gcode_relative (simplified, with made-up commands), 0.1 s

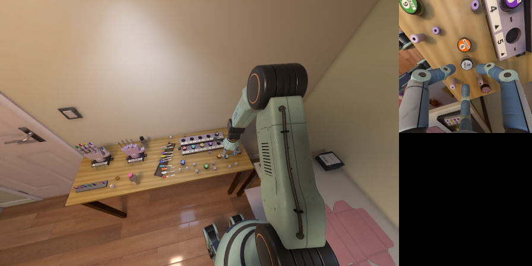R 420 -116 762, 0 0 -100, 49 -87 0, 43, tips 0 -29 146, 26 15 146, -26 15 146. Base. Camera 46 187 1506, 61 -19 -77, -30 -95 0

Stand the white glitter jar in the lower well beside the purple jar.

G91 G1 X0.7 Y0.4 Z-6.3 A0.0 B0.0 C0.0 S43.2
